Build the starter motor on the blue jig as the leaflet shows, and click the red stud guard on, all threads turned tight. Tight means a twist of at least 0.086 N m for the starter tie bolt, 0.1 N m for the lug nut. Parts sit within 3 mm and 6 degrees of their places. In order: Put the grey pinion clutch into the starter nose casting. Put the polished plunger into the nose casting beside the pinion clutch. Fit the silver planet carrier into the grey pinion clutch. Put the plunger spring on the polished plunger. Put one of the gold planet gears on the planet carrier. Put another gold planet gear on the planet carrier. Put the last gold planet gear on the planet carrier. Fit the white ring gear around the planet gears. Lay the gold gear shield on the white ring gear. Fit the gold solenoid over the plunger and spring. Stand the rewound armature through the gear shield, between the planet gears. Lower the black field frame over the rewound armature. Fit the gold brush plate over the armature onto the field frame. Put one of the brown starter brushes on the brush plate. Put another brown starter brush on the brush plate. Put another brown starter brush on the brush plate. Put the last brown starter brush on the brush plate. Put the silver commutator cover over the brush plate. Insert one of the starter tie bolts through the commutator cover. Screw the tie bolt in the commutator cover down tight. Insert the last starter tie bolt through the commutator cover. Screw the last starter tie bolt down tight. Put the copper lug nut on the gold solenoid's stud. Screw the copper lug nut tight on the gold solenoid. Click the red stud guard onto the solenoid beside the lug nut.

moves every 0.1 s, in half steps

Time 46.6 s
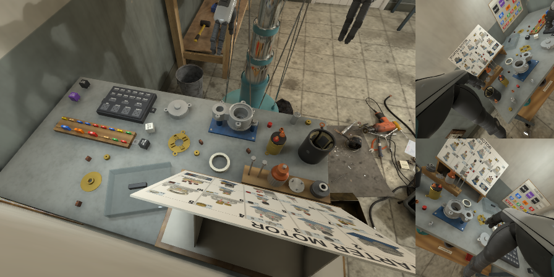C559 R511603411500600500456500410096t515488623i521606624m504606625e477570491 L593581391500600500544500590096t515512623i521394624m504394625e661565445

hold
B504499502
B514495509
B528490518
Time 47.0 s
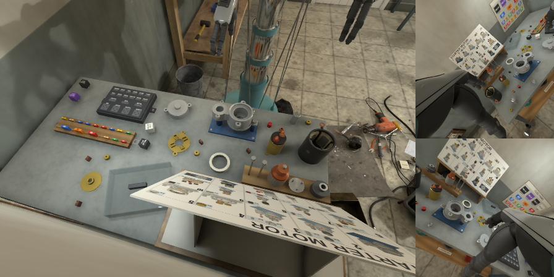C559 R510602408500600500458500409096t515488623i521606624m504606625e476570488 L593581389500600500543500591096t515512623i521394624m504394625e659565445

B541486525
B551484530
B556482534
B556482535
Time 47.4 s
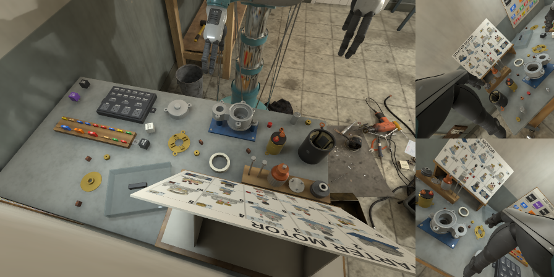C559 R502603385500600500466500406096t515488623i521606624m504606625e462570464 L587581374500600500534500594096t515512623i521394624m504394625e649565437

B553483533
B546485528
B536488522
B523492514
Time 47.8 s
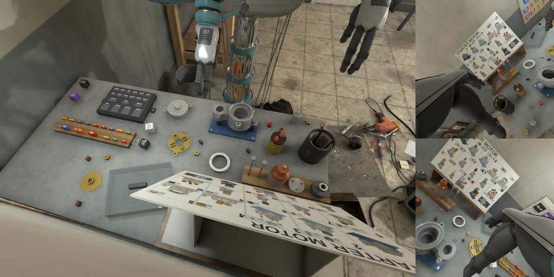C559 R497603367500600500473500404096t515488623i521606624m504606625e451570440 L583581362500600500527500596096t515512623i521394624m504394625e639565429

B509497506
hold
hold
hold
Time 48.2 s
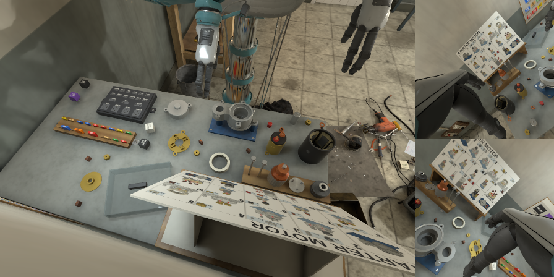C559 R498603366500600500474500403096t515488623i521606624m504606625e450570437 L583581362500600500526500597096t515512623i521394624m504394625e638565428

hold
hold
hold
hold
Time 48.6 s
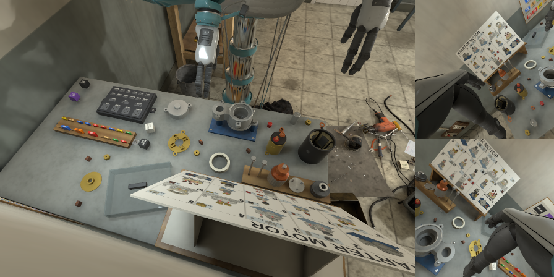C559 R497603366500600500474500403096t515488623i521606624m504606625e450570437 L583581362500600500526500597096t515512623i521394624m504394625e638565428

L499508485500504500500
L498520465500510500500
L496532444500516500500
L496542430500522500500
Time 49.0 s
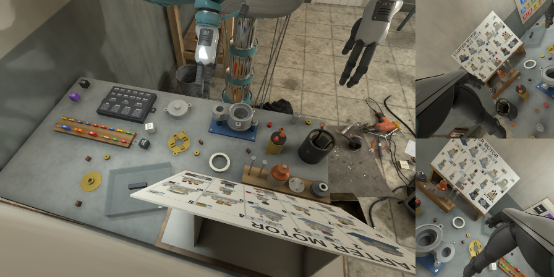C559 R497603366500600500474500403096t515488623i521606624m504606625e450570437 L582586353500600500534500594096t515512623i521394624m504394625e638565425

L496552417500526500500
L495560411498528501500
L496564408498528501500
L496568412498528501500
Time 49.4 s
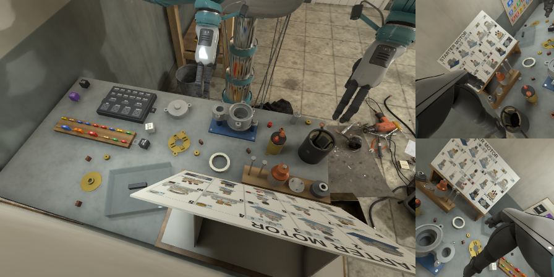C559 R497603366500600500474500403096t515488623i521606624m504606625e450570437 L581598335500600501552499586096t515512623i521394624m504394625e635564415

L496566426498526501500
L497562441498524501500
L497552463500518500500
L499538480500512500500
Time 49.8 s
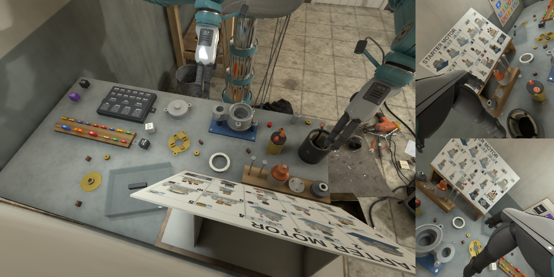C559 R497603365500600500474500403096t515488623i521606624m504606625e450570437 L581610324500600501564499577096t515512623i521394624m504394625e629563406

L498522492
hold
hold
hold
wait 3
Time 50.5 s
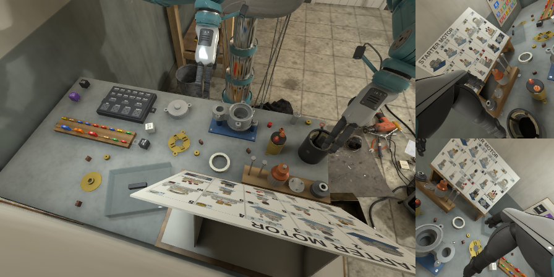C559 R497603366500600500474500403096t515488623i521606624m504606625e450570437 L581612324500600501565500576096t515512623i521394624m504394625e628564405

Re499506498 Le501508502
hold
R500498500e500512496 Le503512501
Re499512494
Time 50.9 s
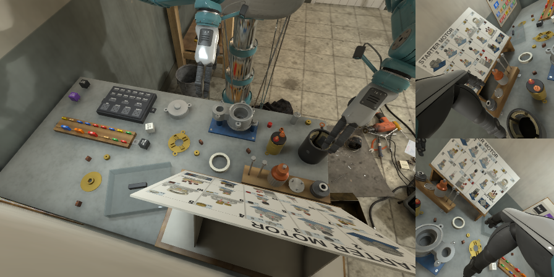C559 R497603366500600500474500403096t515488623i521606624m504606625e449571436 L581612324500600500565500576096t515512623i521394624m504394625e628565405

Re499514494 Le505514497
Re501512493 L500496500e505512497
Re501516493 L500498500e505514497
Re500516491 Le505516497
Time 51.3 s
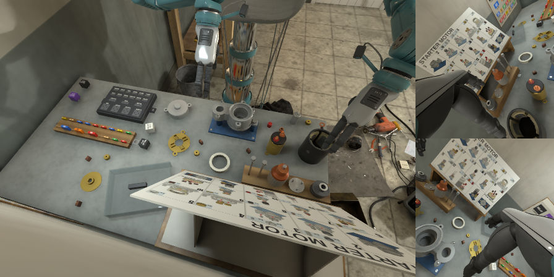C559 R498603366500600500474500403096t515488623i521606624m504606625e449574435 L581612324500600501565500576096t515512623i521394624m504394625e629568405

Re500518491 Le505518497
Re501520488 Le507518496
Re501522488 Le506520495
Re502522486 Le506520495
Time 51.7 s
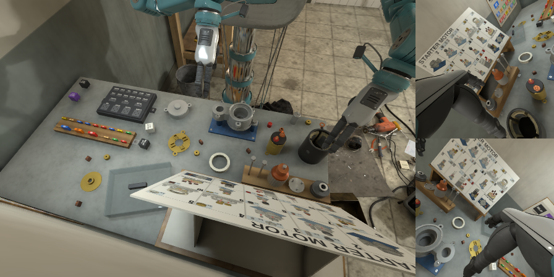C559 R497603365500600500474500403096t515488623i521606624m504606625e449578433 L581612324500600501565500576096t515512623i521394624m504394625e630572404

Re502522486 Le506520495
Re502524486 Le508522494
Re503524483 Le507522492
Re503526483 Le507524492
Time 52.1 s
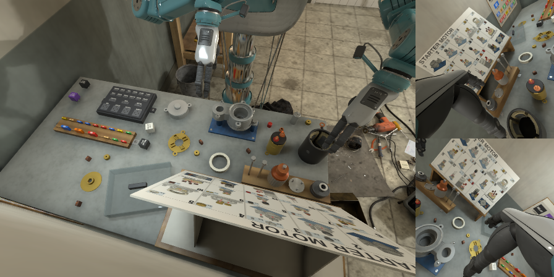C559 R497603366500600500474500403096t515488623i521606624m504606625e450583430 L581612324500600500565500576096t515512623i521394624m504394625e632576402

Re504526482 Le507524492
Re503526480 L500498500e506524490
Re505526479 Le506524490
Re505526479 Le506526490
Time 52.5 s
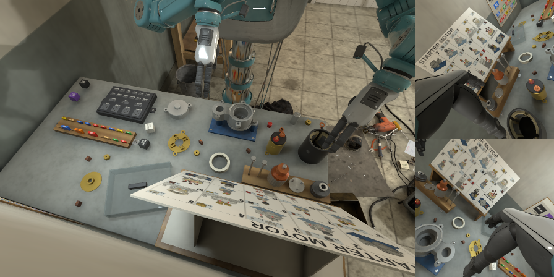C559 R497603366500600500474500403096t515488623i521606624m504606625e450589426 L581611324500600500565500576096t515512623i521394624m504394625e633581400

Re506526477 Le505526488
Re505526475 Le505526488
R502498499e483504462 Le504526487
Re452470446 Le504524487
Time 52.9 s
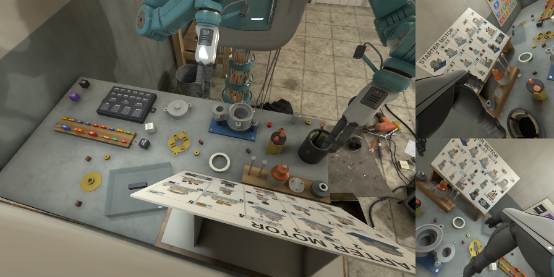C559 R498603366500600500474500403096t515488623i521606624m504606625e450593420 L581611324500600501565500576096t515512623i521394624m504394625e634587398

Re444458443 Le504524487
Re458464452 Le504524487
R498500501e468472458 Le503526485
Re472474463 Le503524485
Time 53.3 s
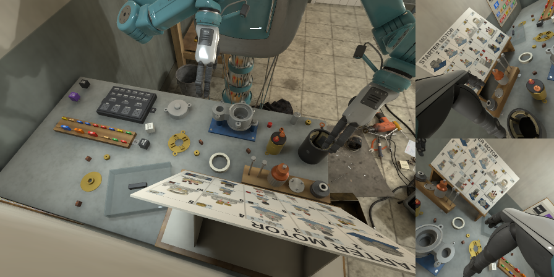C559 R498603365500600500474500403096t515488623i521606624m504606625e441585410 L581611324500600500565500576096t515512623i521394624m504394625e635592395

Re478476466 Le503524485
R500500500e483478471 Le502522486
Re486482473 Le502522486
Re490486476 Le502520486
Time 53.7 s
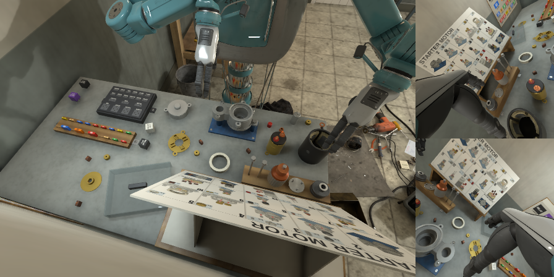C559 R497603366500600500474500403096t515488623i521606624m504606625e437580404 L581611324500600500565500576096t515512623i521394624m504394625e635596392

Re491488478 Le502520486
Re493488481 Le502520486
Re494490483 L500502500e502518486
Re495492485 Le503516487
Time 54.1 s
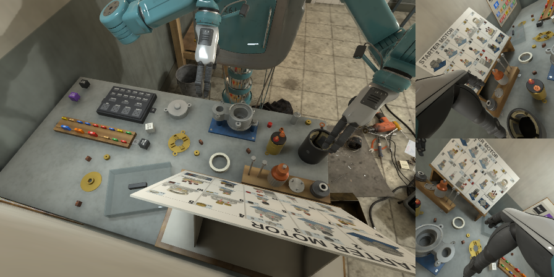C559 R497603366500600500474500403096t515488623i521606624m504606625e435578399 L581611324500600501565500576096t515512623i521394624m504394625e636600389

Re495492487 Le501516488
R500502500e496494488 Le501516488
Re496494488 Le501514488
Re497496490 Le499514489
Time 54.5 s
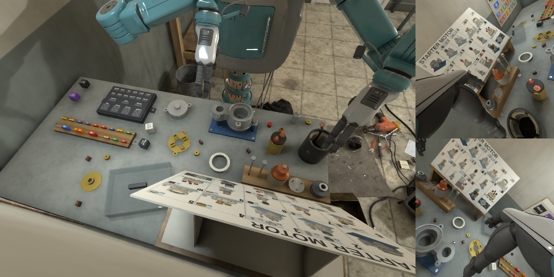C559 R497603366500600500474500403096t515488623i521606624m504606625e435577397 L581612324500600500565500576096t515512623i521394624m504394625e636603386

Re498496492 Le500512491
Re498498492 Le500510491
hold
Re499498494 Le499508494
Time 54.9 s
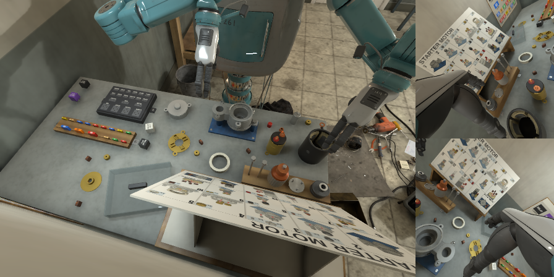C559 R497603366500600500474500403096t515488623i521606624m504606625e434576395 L581612324500600500565500576096t515512623i521394624m504394625e636605384

hold
hold
Re499498498 Le501504497
R500502500 L500502500
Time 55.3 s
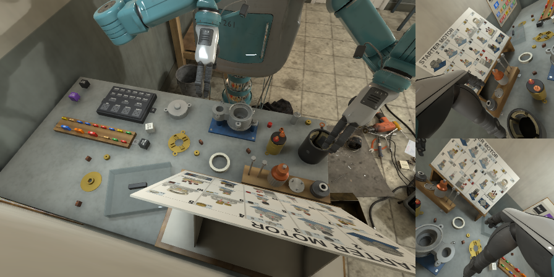C559 R498603366500600500474500403096t515488623i521606624m504606625e434576395 L581611324500600500565500576096t515512623i521394624m504394625e636606383

hold
hold
hold
hold
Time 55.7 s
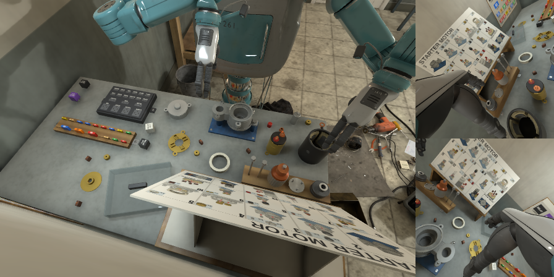C559 R498603366500600500474500403096t515488623i521606624m504606625e434576394 L581612324500600501565500576096t515512623i521394624m504394625e635606383

hold
hold
Li501500500
Li502500500m501500500
Lm502500500
Li502500500
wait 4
R501504493500490500500t500505501i500495501m500495500e488488506 L499508485498502501500t500496501i500508501m500505500
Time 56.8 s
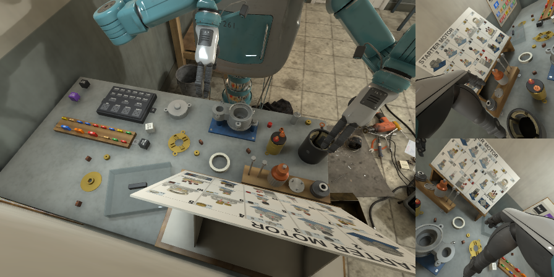C559 R497603366500600500474500403096t515488623i521606624m504606625e434576394 L581612324500600501565500576096t515512623i524395624m506394625e635606383

R502508486500478500500t500510501i500490501m500489500e475476513 L498518470t500490501i500513501m500511500
R501512479500466500500t500511501i500488501m500488500e465476520 L495530451498504501500t500489501i500514500m500512500
R503516474500456500500t500512500i500488500m500488500e463494525 L495540437500506500500t500487500i500511500m500512500
R503518467500448500500t500512500i500489500m500488500 L496550426498508501500t500488500i500512500m500512500
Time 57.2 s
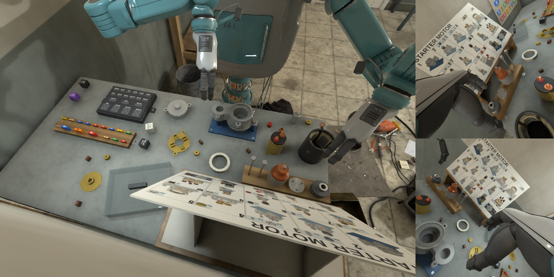C559 R498605362499600500496500400077t515500624i521592626m504593625e428572398 L580617314499600500567500574076t515500624i524411625m506407625e632608380

R504522464499442498500t500512500i500489500m500488500 L497556423498508501500t500488500i500513500m500512500
R504524464499440498500t500513500i500489500m500488500 L496558430497508499500t500487500i500512500m500512500
R504522464499440498500t500512500i500489500m500488500 L496554444497506499500t500489500i500505500m500511500
R504522464500440500500t500505500i500498500m500497500 L497546463498504501500t500497500i500503500m500505500
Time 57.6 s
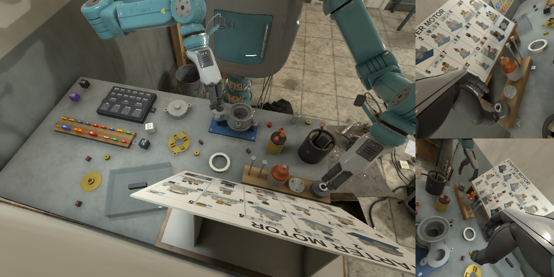C559 R499610354500600500538500407047t515515624i521578626m504578625e423576403 L579629300499600500571501570046t515485624i524424625m506422625e625609376

R503524465500438500500t501509499i500493499m500496499 L499534480498502501500t500498500m500504500
R503524465500438500500t500499500i500497500m500498500 L501520493t500501500m500501500
R504524464499440498500t500503500i500496500m500496500 Lt500493499i499504499m500504499
R504526464499440498500t501514497i500491498m500495499 L500500500t500498500i500501500m501501500
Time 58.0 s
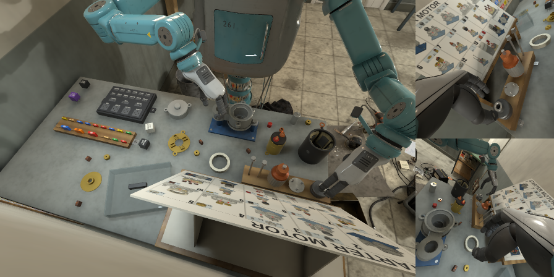C559 R500615347500600501573500432039t516519624i521573625m504574625e423580403 L579634298499600499572501569042t515483624i524426625m506425625e623610376

R504528464500438500500t500501500i500499500m500498500 Lt500494500i500503500m500503500
R505526466498438501500t500506499i500495499m500497499 Lt500501500i500498500m500499500
R504526469498438501500t499494501i500504501m500501501 Lt500501500m500499500
R503528470498438501500 Li500498500
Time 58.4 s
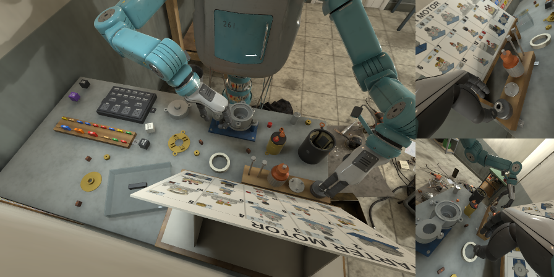C559 R500619341500600501593500464029t516526623i521569625m504571624e431583398 L579633298499600499572502570037t515480624i524427625m506427625e623610376

R503530467498438501500
R504532469498438501500
R503532471500440500500e583484460
R502530477498446501500e585480464
